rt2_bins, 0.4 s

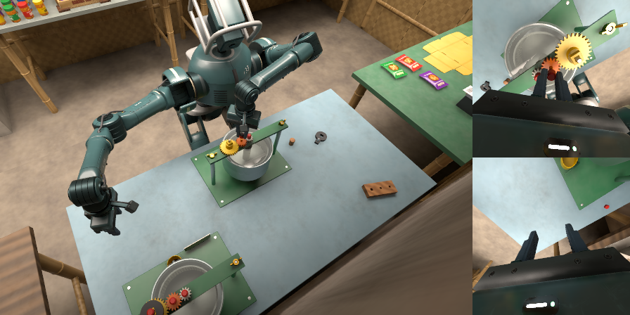R 440 -602 282, 0 -1 -100, 93 -38 0, 55. L 347 -96 282, 1 -1 -100, -74 -67 0, 17. Base. Camera 839 -469 1061, -45 32 -84, 53 85 5

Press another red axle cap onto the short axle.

0 128 128 128 128 128 128 127 128 128 126 128 128 128 255 128 128 128
